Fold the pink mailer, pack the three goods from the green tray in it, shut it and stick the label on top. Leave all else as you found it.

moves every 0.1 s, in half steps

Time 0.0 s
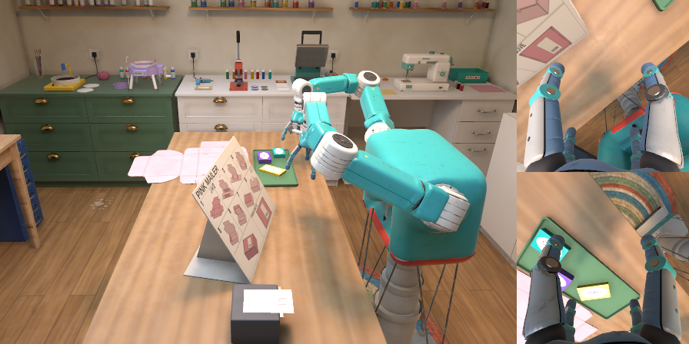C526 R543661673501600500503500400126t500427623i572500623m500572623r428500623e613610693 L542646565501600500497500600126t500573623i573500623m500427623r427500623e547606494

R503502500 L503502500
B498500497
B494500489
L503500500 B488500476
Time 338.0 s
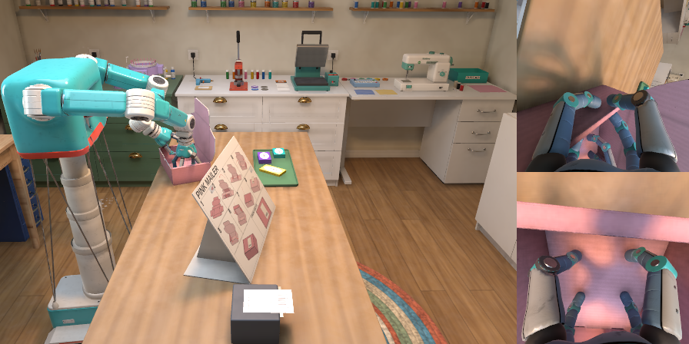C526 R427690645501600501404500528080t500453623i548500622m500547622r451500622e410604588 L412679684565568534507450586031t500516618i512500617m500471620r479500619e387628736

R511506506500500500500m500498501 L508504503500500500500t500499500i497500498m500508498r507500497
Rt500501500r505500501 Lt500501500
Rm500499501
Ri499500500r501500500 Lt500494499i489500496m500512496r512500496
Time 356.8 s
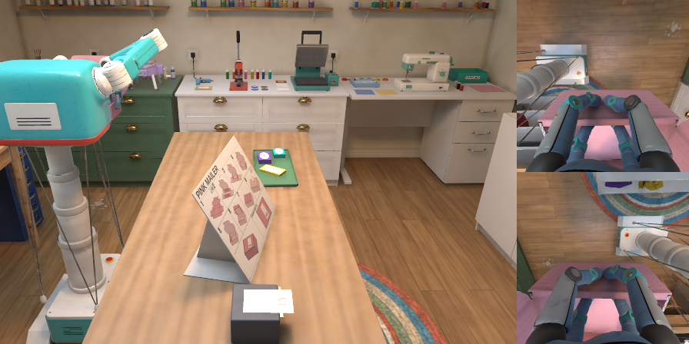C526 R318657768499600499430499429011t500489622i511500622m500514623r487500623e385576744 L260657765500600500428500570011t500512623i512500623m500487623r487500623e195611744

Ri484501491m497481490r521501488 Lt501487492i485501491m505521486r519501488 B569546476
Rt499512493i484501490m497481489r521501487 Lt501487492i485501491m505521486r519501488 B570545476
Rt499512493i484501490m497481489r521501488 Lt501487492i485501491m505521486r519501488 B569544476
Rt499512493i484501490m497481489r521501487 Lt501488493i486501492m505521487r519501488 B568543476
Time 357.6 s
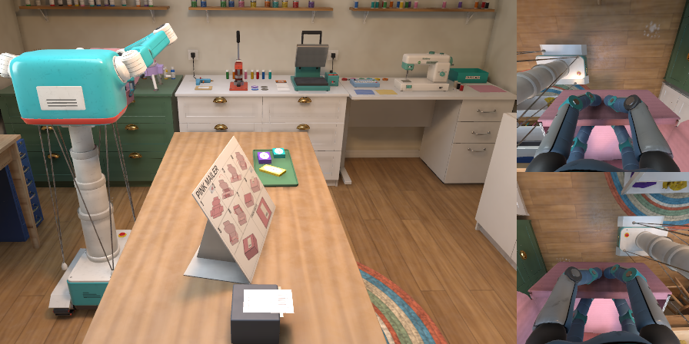C526 R319659829499600498430498429011t500489622i511500622m500514623r487500623e384575802 L260658826500600499428501570011t500512623i512500623m500487623r487500623e194611801

R497490475t499512493i484501490m497481489r521501488 Lt501488493i484501491m505521487r519501488 B547538476
Rt499512493i484501490m497481489r521501487 Lt501487493m505521487r519501489 B539537476
Rt499512493i484501490m497481489r521501487 L488490470t501487493m506521487r519501489 B531536476
Ri484501491m497481490r521501488 Lt501487493i484501491m506521487r519501489 B524536476
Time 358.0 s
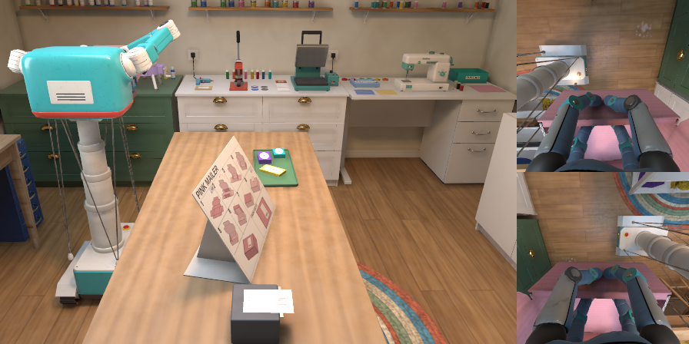C526 R316656842499600500430499428011t500489622i511500622m500514623r487500623e383573819 L258657840500600501429500570011t500512623i512500623m500487623r487500623e191610818

R514508508498500499500t499512493i484501491m497481489r521501488 Lt501487493i485501492m506521487r519501489 B517536476
Rt499512493i484501491m497481489r521501488 Lt501487493i485501492m506521487r519501489 B508536476
Rt499512493i484501490m497481489r521501487 Lt501487493i484501491m506521487r519501489 B503536474
Rt499512493i484501490m496481489r521501487 Lt502487493i484501491m506521487r519501489 B503534476
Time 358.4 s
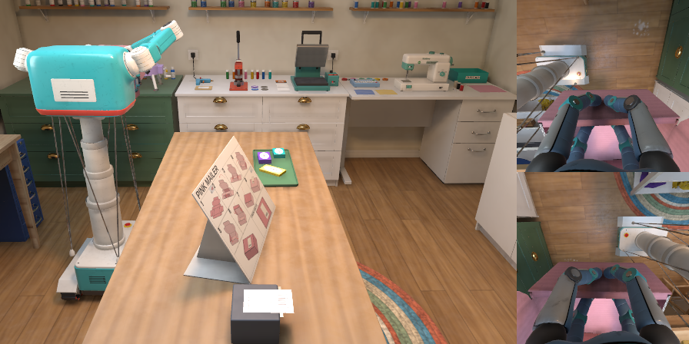C526 R320657849499600499428499431011t500489622i511500622m500514623r487500623e384573823 L262657848500600500431500573011t500512623i512500623m500487623r487500623e192611827

Rt499512493i484501490m496481489r521501487 Lt502487492i484501491m506521487r519501489 B504532485
Rt499512493i484501491m496481489r521501488 Lt502487492i484501491m506521487r519501489 B510531486
Rt499512493i484501491m496481489r521501488 Lt502487492i484501491m506521487r519501489 B517530476
Rt499512493i484501491m496481489r521501488 Lt502488493i484501491m506521487r519501489 B523530462
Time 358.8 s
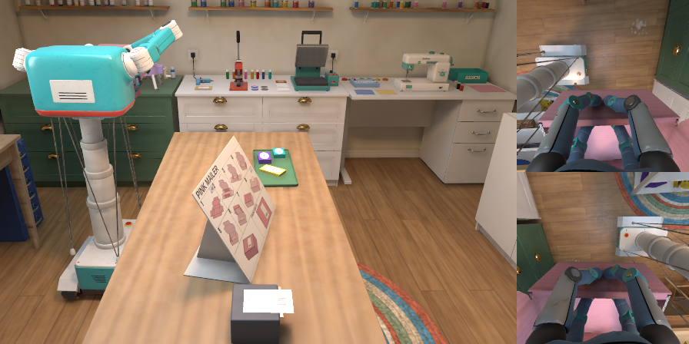C526 R320656850500600500428500431011t500489622i511500622m500514623r487500623e383574827 L262656850500600501432499573011t500511623i512500622m500487623r487500623e193611832

Rt499512493i484501491m496481489r521501488 Lt502488493i484501491m506521487r519501489 B528529451
R506506515t499512493i484501491m496481489r521501488 L503506515t502488493m506521487r519501489 B533527440
Rt499512493i484501490m496481489r521501487 Lt502487493i485501492m506521487r519501489 B537525437
Rt499512493i484501490m496481489r521501487 Lt502487493i485501492m506521487r519501489 B540522437
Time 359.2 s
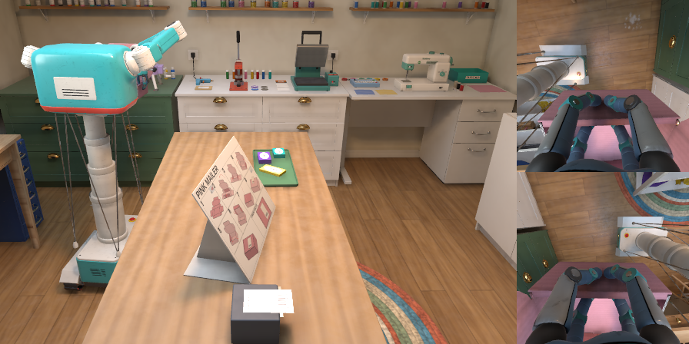C526 R327658863500600499423499436011t500489622i511500622m500514623r487500623e389575834 L269658866500600500436500577011t500512623i512500623m500487623r487500623e200611853

Rt499512493i484501490m496481489r521501487 Lt502487493i485501492m506521487r519501489 B543519432
Rt499512493i484501491m496481489r521501488 L502500507t502487493m506521487r519501489 B546516429
Rt499512493i485501491m496481489r521501488 Lt502487492i484501491m506521487r519501489 B550513425
R505502507t499512493i485501491m496481489r521501488 Lt502487492i485501491m506521487r519501489 B554510421
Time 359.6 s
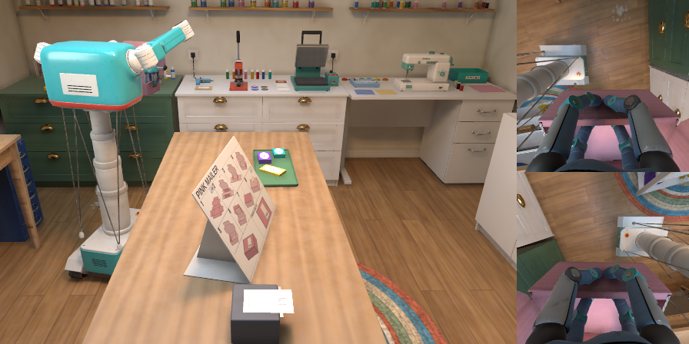C526 R343657879500600500415499447011t500489622i511500622m500514623r487500623e398575843 L285657890500600500447500585011t500512623i512500623m500487623r487500623e214611884

R504500501t499512493i484501491m496481489r521501488 Lt502487492i485501491m506521487r519501488 B557507418
Rt499512493i484501491m496481489r521501488 Lt502487493i485501492m506521487r519501489 B559503418
Rt499512494i485501491m496481489r521501488 L502498501t502488493i485501492m506521487r519501489 B562500416
Rt499512494i485501491m496481489r521501488 Lt502488493i485501492m506521487r519501489 B565496417
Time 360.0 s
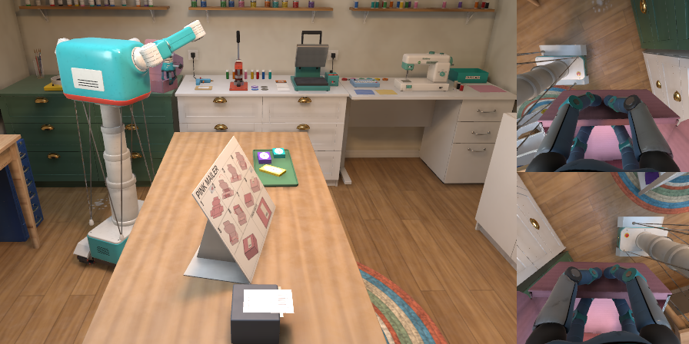C526 R366658894499600500407499463011t500489622i511500622m500514623r487500623e414576848 L311658915500600500464500593011t500512623i512500623m500487623r487500623e240611922

R504498498t499512493i485501491m496481489r521501488 Lt502487492m506521487r519501488 B568493422
Rt499512493i485501491m496481489r521501488 Lt502487492m506520487r519501488 B570490429
Rt499512493i485501491m496481489r521501488 Lt502487492i485501491m506520487r519501488 B573488438
Rt499512493i485501491m496481489r521501488 Lt502488492i485501491m506521487r519501488 B574486447
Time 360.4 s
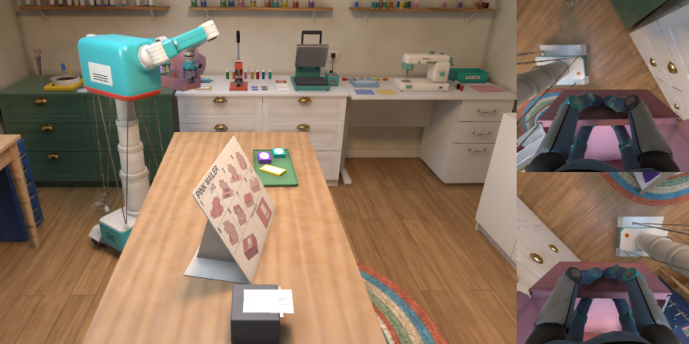C526 R394657901499600500401499484011t500489622i511500622m500514623r487500623e433575846 L345658934500600500485500599011t500511623i512500623m500487623r487500623e284611961

Rt499512493i485501491m496481489r521501488 Lt502488492i484501491m506521487r519501488 B576485455
Rt499512493i485501491m496481489r521501488 Lt502488493i486501492m506521487r519501489 B576484457
Rt499512493i485501491m496481489r521501488 Lt502487493i486501493m506520487r519501489 B576483457
Rt499512493i485501491m496481489r521501488 Lt502487493i486501493m506520487r519501489 B577481458
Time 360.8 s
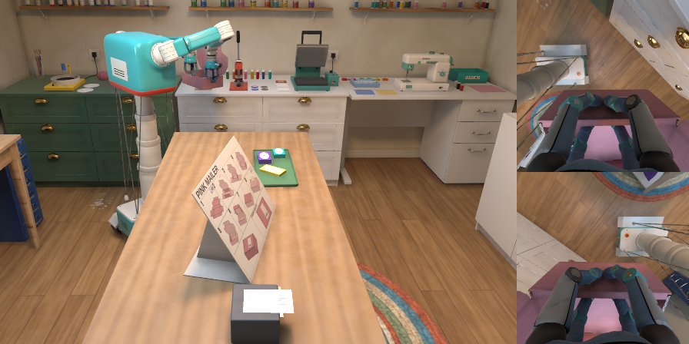C526 R430657909499600500400499507011t500489622i511500622m500514623r487500623e453575847 L390658953500600500508500600011t500512622i512500622m500487623r487500623e330611990

Rt499512493i485501491m496481489r521501488 Lt502487492i486501492m506520487r519501488 B577480458
R503500500t499512493i485501491m496481489r521501488 Lt502487493i484501491m506520488r519501489 B576479457
Rt499512493i485501491m496481489r521501488 Lt502487493i484501491m506520488r519501489 B575478458
Rt499512493i485501491m496481489r521501488 Lt502488493i485501492m506520488r519501489 B573477461
